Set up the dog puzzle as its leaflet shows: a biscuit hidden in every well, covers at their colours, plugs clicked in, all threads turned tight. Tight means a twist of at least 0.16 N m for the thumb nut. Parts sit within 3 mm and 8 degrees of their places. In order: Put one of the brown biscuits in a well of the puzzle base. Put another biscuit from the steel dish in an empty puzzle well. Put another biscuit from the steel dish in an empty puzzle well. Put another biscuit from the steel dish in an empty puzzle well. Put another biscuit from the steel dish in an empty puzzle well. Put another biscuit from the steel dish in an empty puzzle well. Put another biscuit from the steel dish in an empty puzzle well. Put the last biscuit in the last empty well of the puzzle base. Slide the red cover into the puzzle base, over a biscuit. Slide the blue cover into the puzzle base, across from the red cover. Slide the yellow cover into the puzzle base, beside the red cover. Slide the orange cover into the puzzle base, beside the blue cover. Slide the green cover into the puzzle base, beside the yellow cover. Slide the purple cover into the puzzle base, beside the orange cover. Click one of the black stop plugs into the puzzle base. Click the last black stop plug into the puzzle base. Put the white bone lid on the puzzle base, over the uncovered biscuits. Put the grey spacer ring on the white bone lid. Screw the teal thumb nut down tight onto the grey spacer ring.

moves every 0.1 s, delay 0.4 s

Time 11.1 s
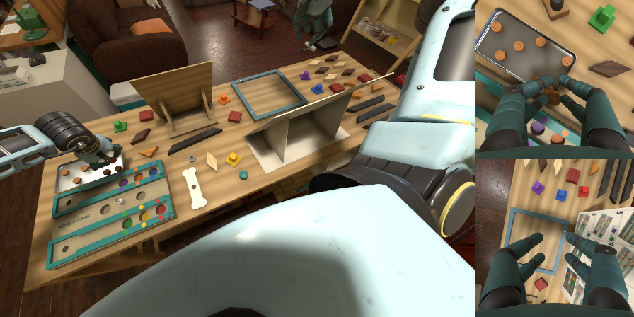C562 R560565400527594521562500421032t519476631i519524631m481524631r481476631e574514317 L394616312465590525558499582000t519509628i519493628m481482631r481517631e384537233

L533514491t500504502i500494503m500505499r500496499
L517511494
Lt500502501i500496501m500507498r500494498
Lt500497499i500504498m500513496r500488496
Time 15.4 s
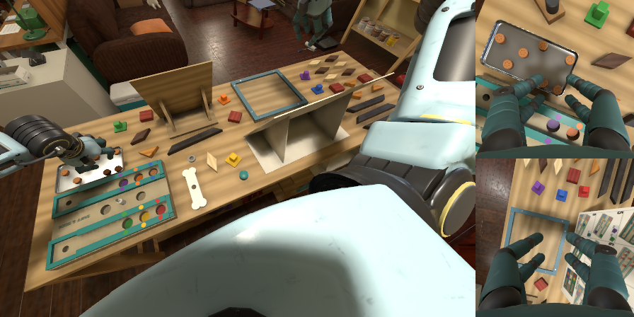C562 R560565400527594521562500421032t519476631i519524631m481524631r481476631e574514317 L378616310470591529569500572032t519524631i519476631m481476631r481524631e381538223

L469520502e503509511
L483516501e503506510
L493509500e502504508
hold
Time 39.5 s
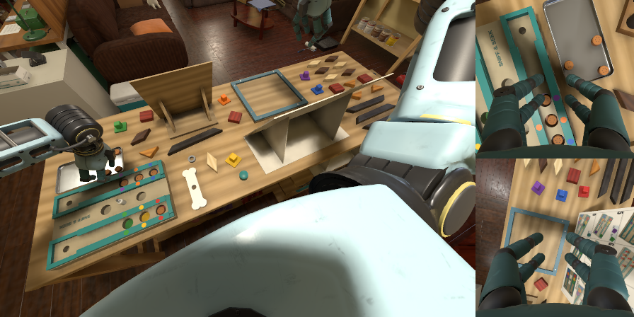C562 R560566400527594521562500421032t519476631i519524631m481524631r481476631e574515317 L388615301459591501504501600032t519524631i519476631m481476632r481524631e385539233

L451515535502547501500
L454516532502540501500
L464517524502531501500
L476517516502522501500
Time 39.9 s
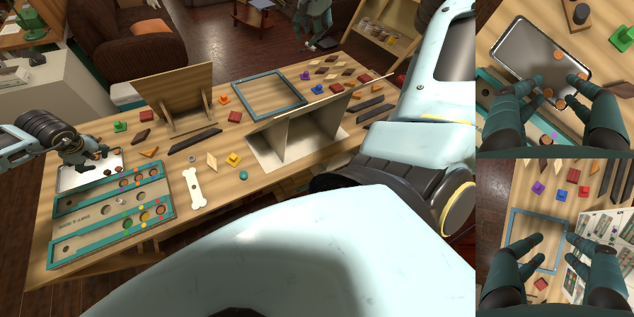C562 R560565400527594521562500421032t519476631i519524631m481524631r481476631e574514317 L372619314467591523559501581032t519524631i519476631m481476632r481524631e383541230

L487512507
L495506503502506501500
hold
L500500499
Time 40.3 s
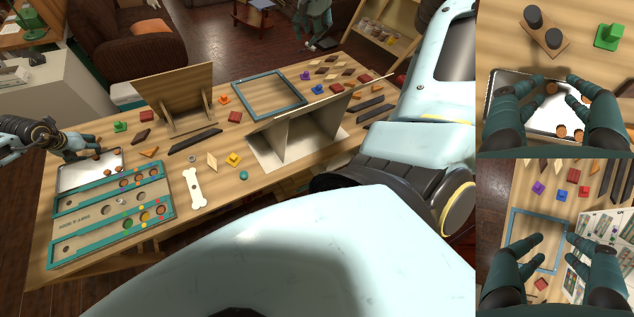C562 R560566400527594521562500421032t519476631i519524631m481524631r481476631e574514316 L360625324478591535585500552032t519524631i519476631m481476632r481524631e384548233

hold
hold
hold
L502506498
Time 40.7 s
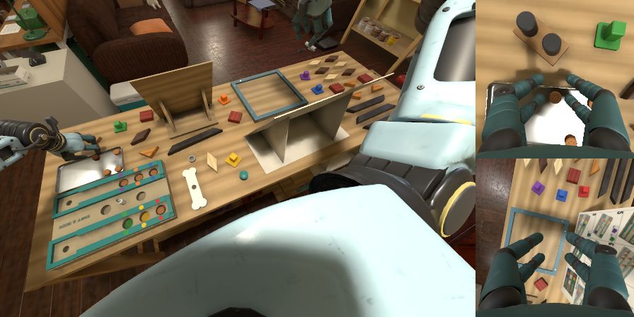C562 R560565400527594521562500421032t519476631i519524631m481524631r481476631e574514317 L359627325480591537588500547032t519524631i519476631m481476632r481524631e384549234

L503512498500500499500
L503515498
L501513498
L500508499
hold
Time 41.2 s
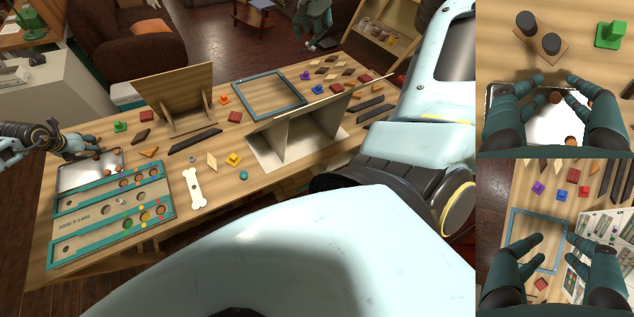C562 R560565400527594521562500421032t519476631i519524631m481524631r481476631e574514317 L359628325480591537588500547032t519524631i519476631m481476632r481524631e384550234

hold
hold
hold
hold
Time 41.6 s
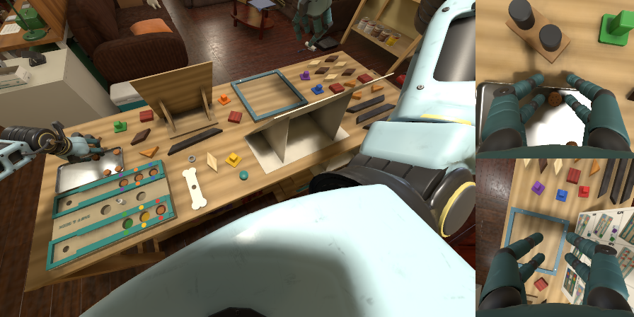C562 R560565400527594521562500421032t519476631i519524631m481524631r481476631e574514317 L359632325480591537588500548032t519524631i519476631m481476631r481524631e385552235

hold
Lt500489500i500512500m500512500r500488500
L501503499
L501503499t500496500i500503499m500504499r500497499
Lt500498498i500505497m500508497r500494497
Lt500496498i500509496m500513495r500489495
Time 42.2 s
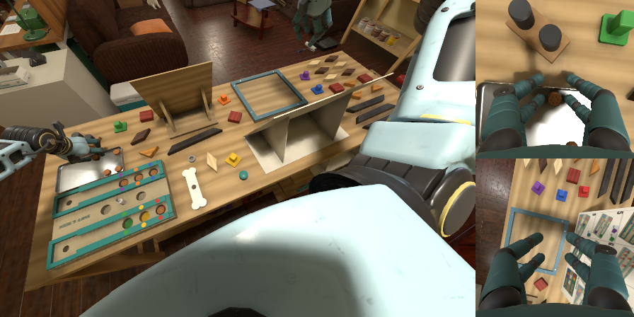C562 R560566400527594521562500421032t519476631i519524631m481524631r481476631e574515317 L359631325480591537588500548027t519522631i519479631m481477632r481522631e385552235

Lt500494498i500511496m500515495r500487495
hold
L501500498500499500500t500498499
L503491497500496500500
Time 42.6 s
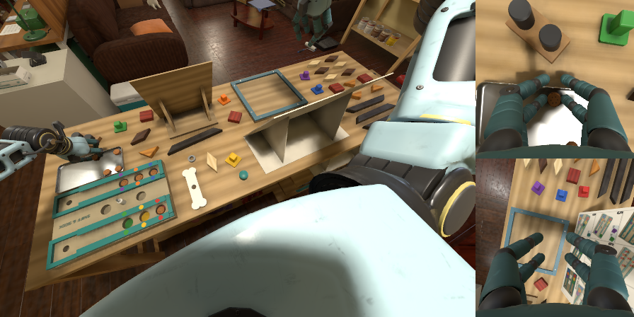C562 R560566400527594521562500421032t519476631i519524631m481524631r481476631e574515317 L359632325480591537588500547010t519514630i519488629m481481631r481517630e385552235

L506480493500492500500
L516468483501480500500
L528462471500467500500
L537463463500457500500e496470486
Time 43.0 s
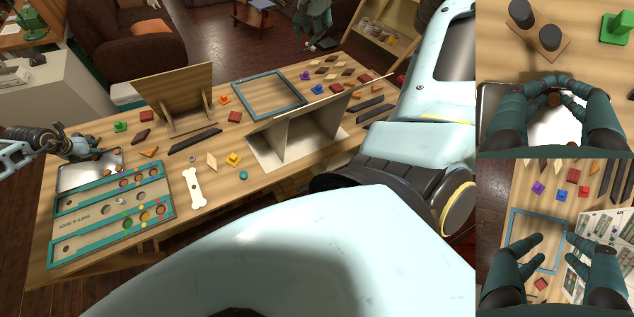C562 R560566400527594521562500421032t519476631i519524631m481524631r481476631e574515317 L359631325479591536587500549000t519510628i519495627m481482631r481517630e385551235

L540468459500451500500e500473494
L539474459500449500500
L539478460499448500500
L538482460499448500500
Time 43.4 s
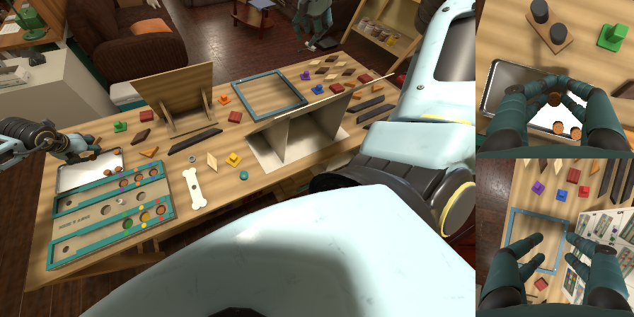C562 R560565400527594521562500421032t519476631i519524631m481524631r481476631e574514317 L367620317469591529568500573000t519510628i519495627m481482631r481517630e383543229

L539484460499447500500
L540488459499447500500
L541492460498447500500
L542496460498448499500e506499513
